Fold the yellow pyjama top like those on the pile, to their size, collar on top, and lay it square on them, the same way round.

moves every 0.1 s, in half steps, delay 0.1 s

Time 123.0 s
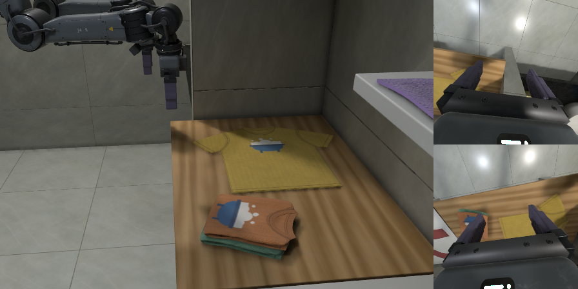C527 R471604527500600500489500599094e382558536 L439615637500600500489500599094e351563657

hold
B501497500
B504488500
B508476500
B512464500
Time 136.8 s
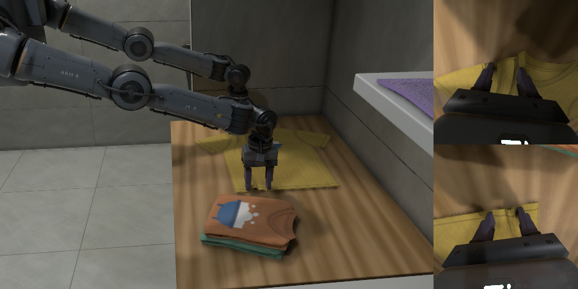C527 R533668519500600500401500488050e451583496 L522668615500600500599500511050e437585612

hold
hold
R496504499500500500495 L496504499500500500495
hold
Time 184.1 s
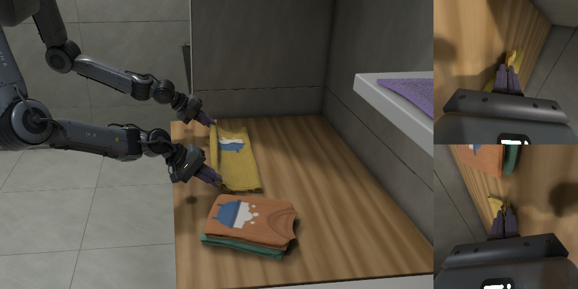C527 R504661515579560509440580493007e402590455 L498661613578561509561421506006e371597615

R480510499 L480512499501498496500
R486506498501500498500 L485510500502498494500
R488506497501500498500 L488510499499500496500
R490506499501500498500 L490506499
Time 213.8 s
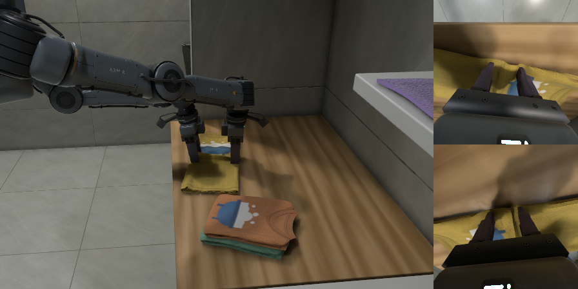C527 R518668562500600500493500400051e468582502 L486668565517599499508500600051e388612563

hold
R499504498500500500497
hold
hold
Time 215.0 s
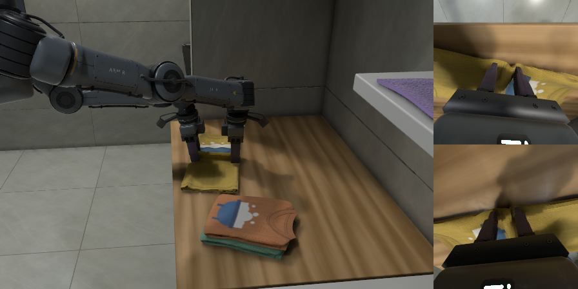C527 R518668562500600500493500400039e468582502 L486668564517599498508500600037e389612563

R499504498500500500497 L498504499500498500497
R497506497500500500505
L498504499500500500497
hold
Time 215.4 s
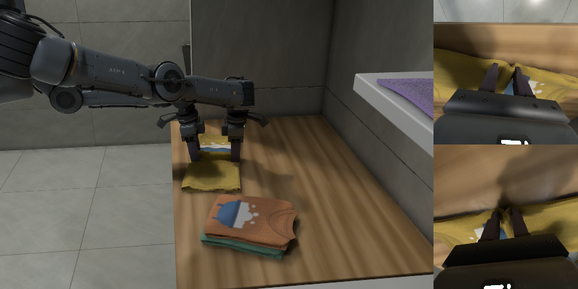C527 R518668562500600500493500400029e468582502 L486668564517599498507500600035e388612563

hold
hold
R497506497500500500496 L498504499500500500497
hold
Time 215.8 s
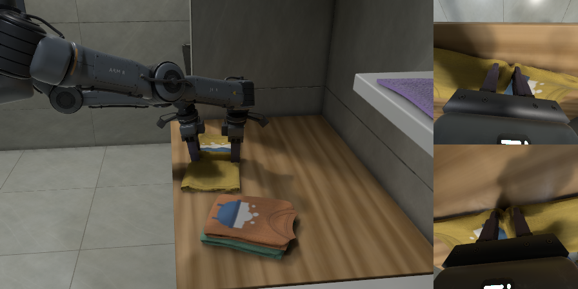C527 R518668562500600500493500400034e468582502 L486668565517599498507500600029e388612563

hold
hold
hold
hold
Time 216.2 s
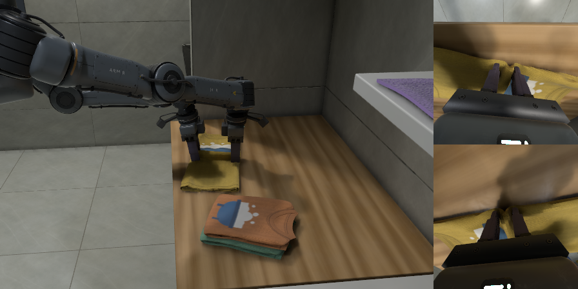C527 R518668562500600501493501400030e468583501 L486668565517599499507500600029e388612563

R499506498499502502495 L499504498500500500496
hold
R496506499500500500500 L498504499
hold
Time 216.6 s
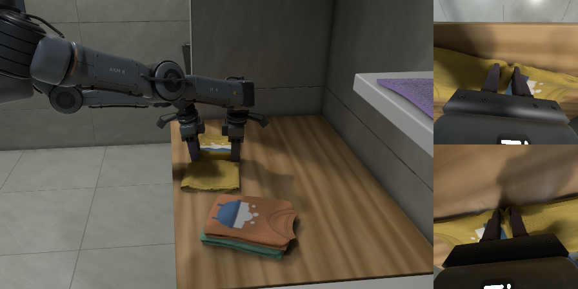C527 R518668562500600500493500400025e468582502 L486668564517598499507500600025e388612563

hold
hold
R497506497500500500496 L498504499500500500496
hold
hold
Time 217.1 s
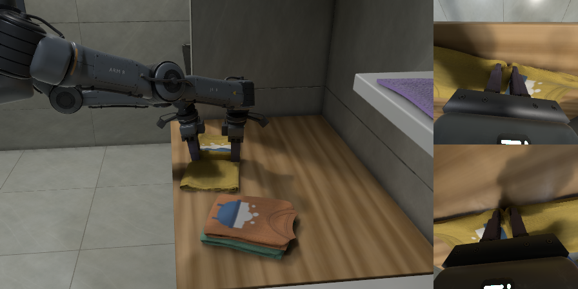C527 R518668562500600501493501400025e468582502 L486668565517598499507500600022e388613563

hold
hold
hold
R498506499500500500495 L498504499499500502495
hold
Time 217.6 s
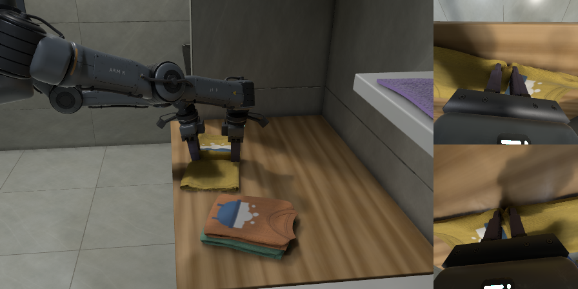C527 R518668562500600501493501400022e468582502 L486668565517598499507500600022e388613563

hold
R497506497
hold
hold
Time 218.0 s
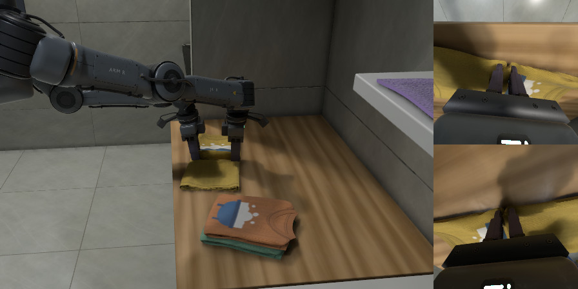C527 R518668562500600501493501400017e468582502 L486668565517599498507500600017e389612563

R497506497498500499496 L498504499500500500495
hold
hold
hold
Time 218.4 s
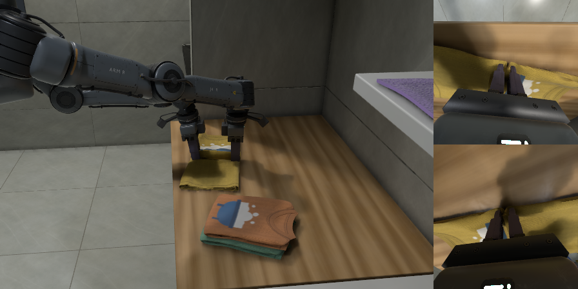C527 R518668562500600500493500400015e468582502 L486668565517599499507500600013e389612563

R498506499500500500495 L497506497500500500496
hold
hold
R497506497
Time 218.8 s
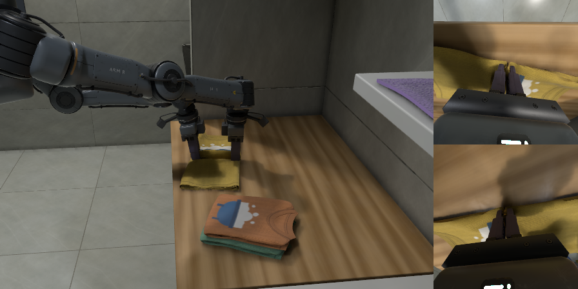C527 R518668562500600500493500400010e468582502 L486668565517599499507500600011e388612563

R497506497500500500497 L498506499500500500497
L498506499500500500497
hold
hold
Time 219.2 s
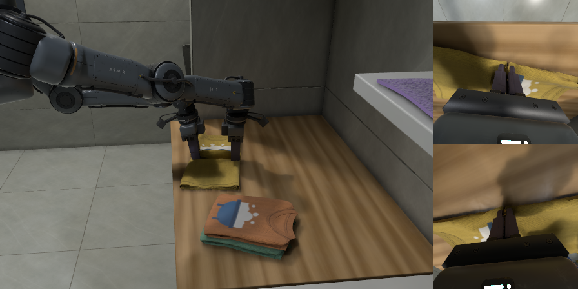C527 R518668562500600500493500400008e468582502 L486668565517598499507500600009e388612563

L496506499499500502495
L497506497499500502495
hold
hold
hold
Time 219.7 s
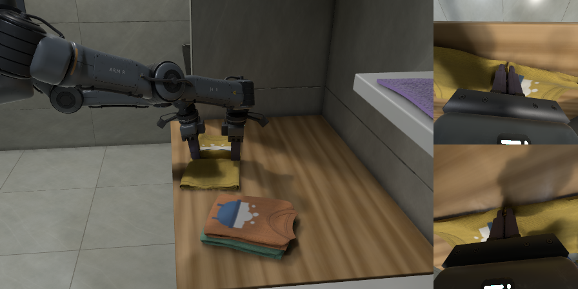C527 R518668562500600500493500400008e468582502 L486668565517599499507500600008e389612563

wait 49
R496504499 L496502499
R496496499e499494498 L496494499e500488500
R498482499e499480498 L499480498e499474502
R500466500e501466498 L500466500e500464500
R502454501e501460498 L502454501e501460498
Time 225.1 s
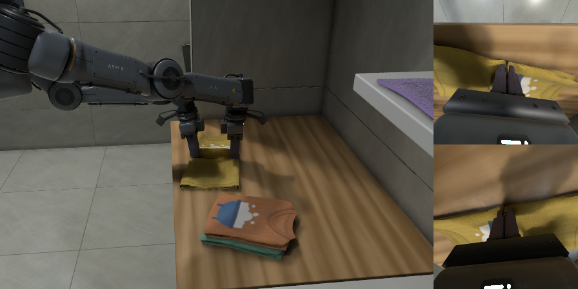C527 R518665562500600500493500400008e468580502 L485665564517599499507500600008e389610563

R502448499e502458499 L502448501e501458498
R501456498e502460499 L500454500e500460500
R498460499e500460500 L500460500e500462500
R498464499e500462500 L500464500e500462500
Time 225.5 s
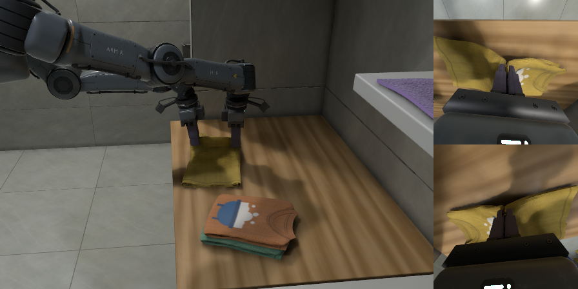C527 R518654562500600500493500400008e468571501 L486654564517599499507500600008e389601562

R500462500e500462500 L500464500e500462500
R500464500e500462500 L500464500e499462502
R500464500e500462500 L500462500e500462500
R500462500e500462500 L500462500e500462500
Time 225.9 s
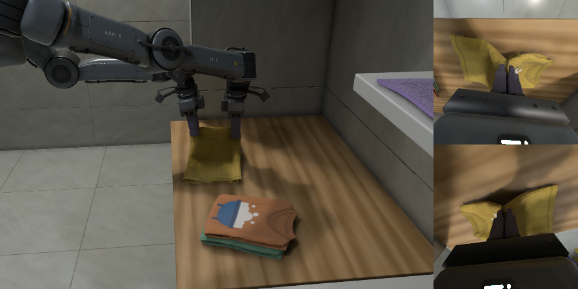C527 R518646562500600500493500400008e468563501 L486645564517599499507500600008e389592562

R500462500e500462500 L501462498e500462500
R500464500e500462500 L500464500e500462500
R500464500e500462500 L500464500e500462500
R500464500e500462500 L500464500e500462500
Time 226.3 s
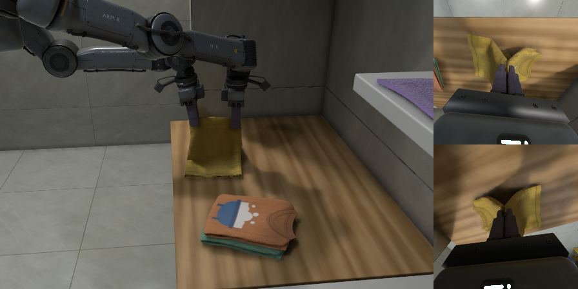C527 R518637562500600500493500400008e468554501 L486637564517599499507500600008e389584562

R500462500e500462500 L500462500e500462500
R500466500e500462500 L500466500e499462502
R500476500e498464501 L500476500e499462504
R500488500 L500488500e499476504
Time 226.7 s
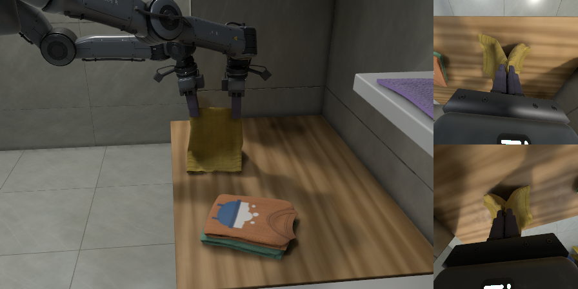C527 R518630562500600500493500400008e468546501 L486629564517599499507500600008e389575563

hold
hold
R500498500
hold
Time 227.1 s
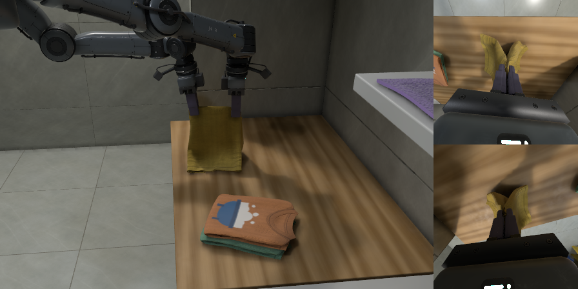C527 R518629562500600500493500400008e468543502 L486629564517599499507500600008e389572563

hold
hold
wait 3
R500494500502502501500 L499498502
R502490499 L499494502502502499500
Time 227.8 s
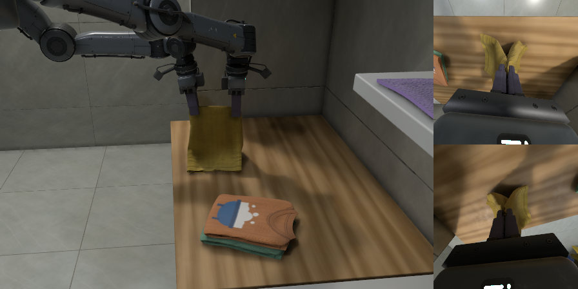C527 R518629562500600500493500400008e468543502 L486628564517599499507500600008e389572563

R502486499502502501500 L499488502504504499500
R500482500504502501500 L499484502
R501478498504504501500 L499480502504504499500
R501476496504506499500 L501476502506506500500
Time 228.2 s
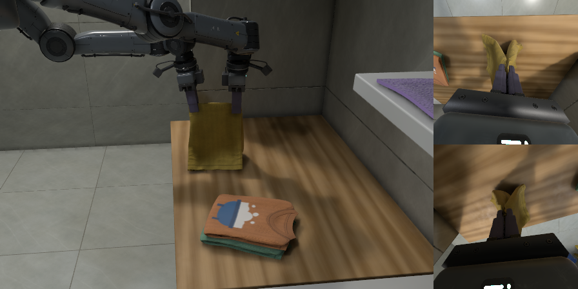C527 R518626562500600503491503400008e469544500 L486625565517599501509498600008e388572563

R500472494506508500500 L501472504506508500500
R500470494508510500500 L503468505506510500500
R502470494508510500500 L502470507508510500500
R502474494508512500500 L504472507511512499500
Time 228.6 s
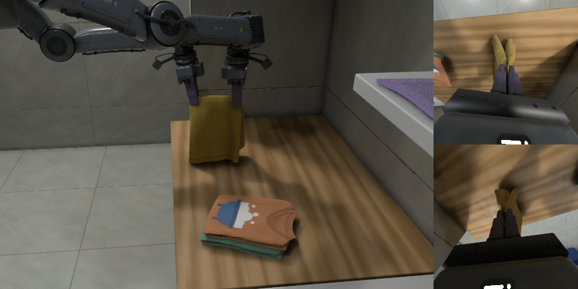C527 R518619561501600508484508402008e470547496 L486619566518598505516493598008e389572563

R502478494509512498500 L504476509511512499500
R500482494509512498500 L502482509509512498500
R500484494509514498500 L504484507509514496500
R500486494509514498500 L506486508509516496500
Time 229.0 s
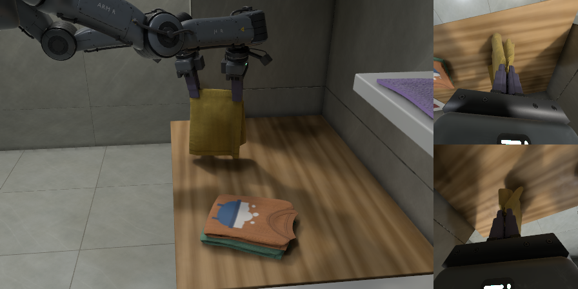C527 R518614559503599515475515404008e470552491 L486614568520597510524485596008e389571564

R500488492509516496500 L506488510511516497500
R500488492511516497500 L506488510511516497500
R500490494511516497500e476536488 L508488510509518496500
R502490494509518496500e468540496 L510488511509520496500
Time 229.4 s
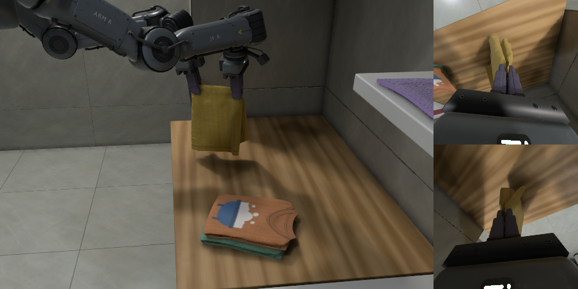C527 R519611558508597522465523409007e467558487 L488612570524596515536477591008e389571567

R500490494509520496500e464540495 L509490513509520496500
R501490490510520494500e462540494 L509492513510520494500
R498492491510522494500e461540492 L511492511510522492500
R498494491510522494500e459540489 L511492513510522492500
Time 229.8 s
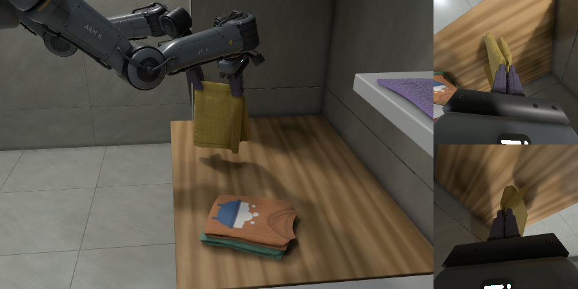C527 R519609556515595527452531418007e460567486 L490609572530594518548469582008e389570571

R498492491510522492500e459538483 L513492514510522494500
R498494491510524492500e463538476 L515494512510524494500
R498496491508524492500e473532468 L515494512510524492500
R498496493508524492500 L513494512508524492500
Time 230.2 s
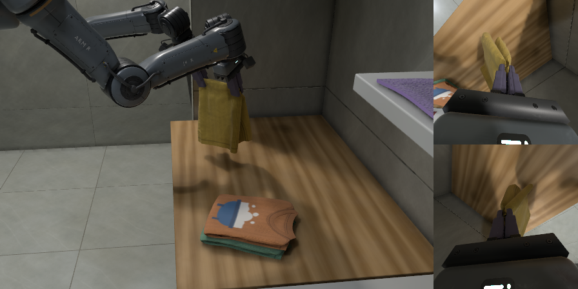C527 R518608554525592530440540430007e451575482 L493608575538590519560460570008e389568577

R498496493508522492500 L514496510506522491500
R497498495508520494500 L514498510506520491500
R497498495506516493500 L513498507506518493500
R499498498503514495500 L509498506505514495500
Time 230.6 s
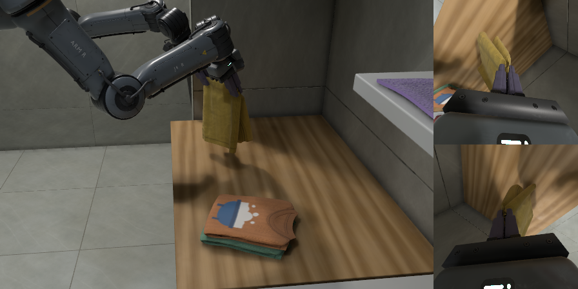C527 R517607552535588531432547443007e448580474 L496607578546587517567453557008e387567584

R499500498503510497500 L507498506503510497500
R498500499503506497500 L505500503503506497500
R498500499 L504500501501504498500
L500500500500502500500
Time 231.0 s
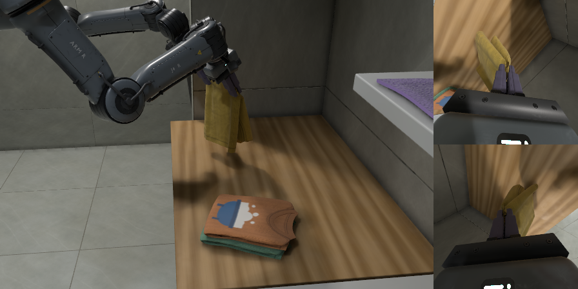C527 R517607552540587530430550448007e449581469 L497607578550585516569450551008e386566587

hold
L500500500
hold
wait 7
B500500498
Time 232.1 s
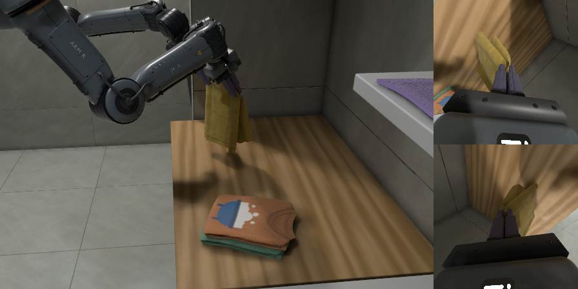C527 R517607552540587530430550448007e449581468 L498607578550585516570450551008e386566587

B500500491
B500500480
B500500468
B500500458
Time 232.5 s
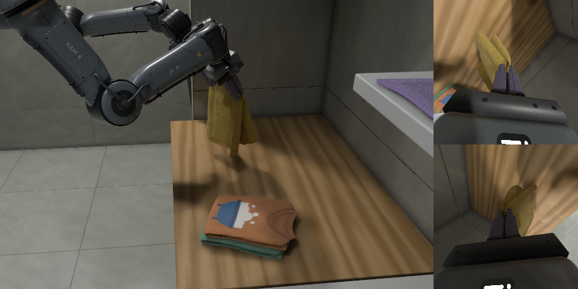C527 R519607546541587528428550451007e448581466 L501607573550585514572450548008e389566586

B500500448
B500500440
B500500433
B500500429
